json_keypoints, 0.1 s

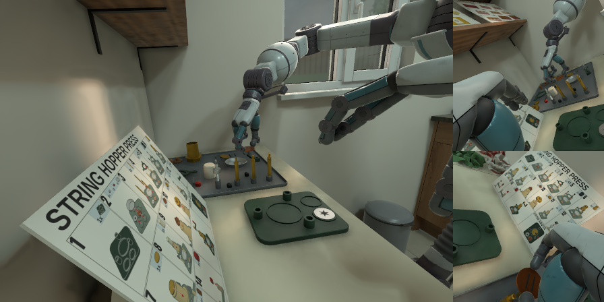R 662 -227 136, 1 0 -100, 66 75 0, 25, tips 24 27 134, 25 88 136, 9 56 79. L 536 192 235, 26 -36 -89, -51 73 -45, 119, tips 21 14 152, 30 -130 154, 6 -130 154. Base. Camera 742 435 344, -1 -95 -30, -100 4 -7
{"right": {"points": [661.5, -226.6, 256.4, 647.3, -243.8, 136.4, 677.1, -210.2, 136.5], "thumb": [24.4, 26.7, 133.8], "index": [25.4, 88.2, 135.6], "middle": [8.9, 55.7, 78.5]}, "left": {"points": [504.6, 235.7, 342.2, 500.2, 243.0, 203.8, 571.4, 141.1, 265.9], "thumb": [21.4, 13.5, 151.9], "index": [29.9, -129.7, 153.6], "middle": [5.8, -130.3, 154.4]}, "base": [0.0, 0.0, 0.000]}

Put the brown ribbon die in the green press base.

{"right": {"points": [621.5, -187.2, 252.4, 610.8, -197.3, 132.4, 632.1, -176.4, 132.5], "thumb": [25.2, 37.5, 130.5], "index": [27.0, 78.1, 131.9], "middle": [8.9, 55.9, 78.0]}, "left": {"points": [504.8, 235.5, 341.3, 500.2, 242.9, 202.9, 571.5, 141.0, 264.8], "thumb": [21.3, 13.5, 151.9], "index": [30.0, -129.6, 153.6], "middle": [5.8, -130.1, 154.5]}, "base": [-0.1, 0.0, 0.000]}
